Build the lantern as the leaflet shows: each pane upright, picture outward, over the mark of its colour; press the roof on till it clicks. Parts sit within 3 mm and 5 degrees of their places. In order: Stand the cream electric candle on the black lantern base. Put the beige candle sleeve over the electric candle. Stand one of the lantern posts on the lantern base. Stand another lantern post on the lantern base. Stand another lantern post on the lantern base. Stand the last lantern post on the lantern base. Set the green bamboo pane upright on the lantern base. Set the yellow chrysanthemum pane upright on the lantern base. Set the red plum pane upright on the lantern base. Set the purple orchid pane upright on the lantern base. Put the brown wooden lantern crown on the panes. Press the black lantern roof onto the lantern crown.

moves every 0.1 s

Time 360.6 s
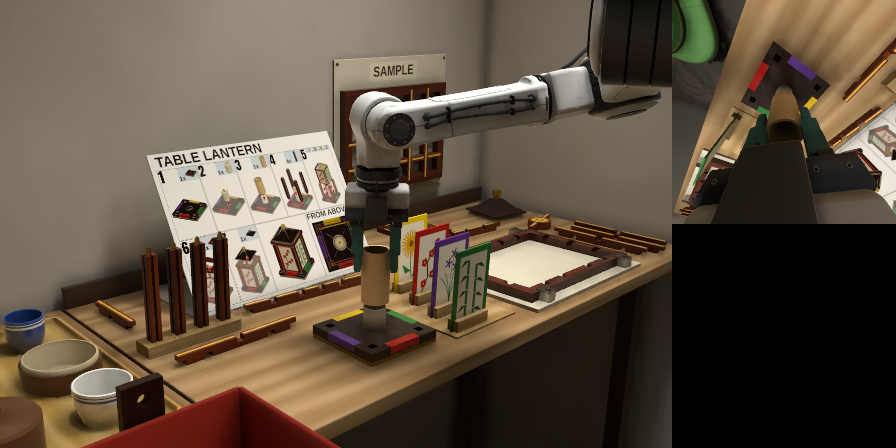C516 R515597524500600501400500509045e599524517

R500503501
R499505501
R499505500
R500505499
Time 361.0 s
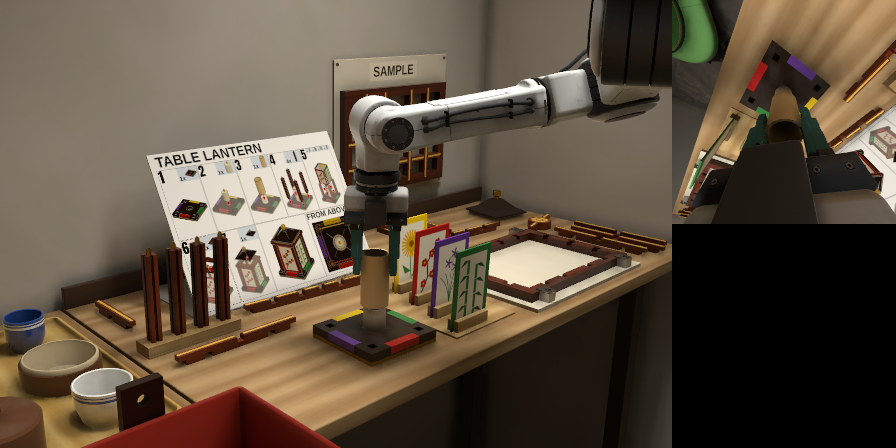C516 R515599524500600501400500509045e599525517

R500505500
R500505500
R500505500
R500505500
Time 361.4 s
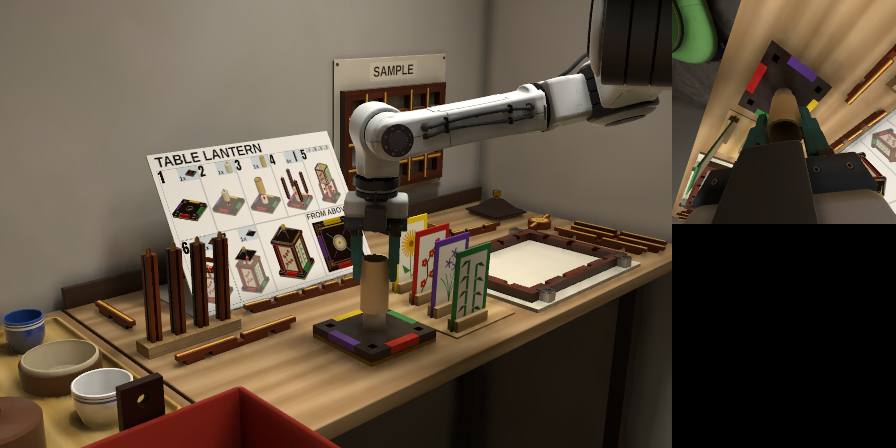C516 R515601524500600501400500509045e599526516

R500505500
R500505500
R501505500
R501505500
